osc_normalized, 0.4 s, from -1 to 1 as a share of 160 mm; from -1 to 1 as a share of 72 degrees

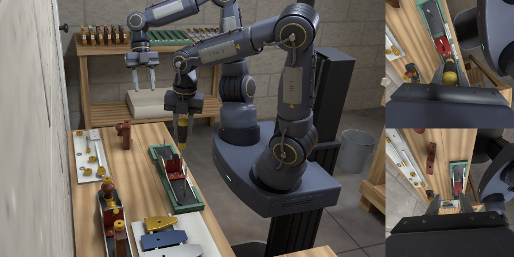R 403 -224 1094, 0 50 -87, -100 0 0, 46. L 337 29 1051, 0 0 -100, -91 41 0, 29. Base. Camera 651 1018 1612, -29 -83 -47, -95 30 6

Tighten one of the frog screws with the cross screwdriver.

[0.000, 0.000, 0.000, 0.000, 0.000, 0.000, 0.17, 0.008, 0.005, 0.169, 0.000, 0.001, 0.252, 1.00, 0.000, 0.000, 0.000]
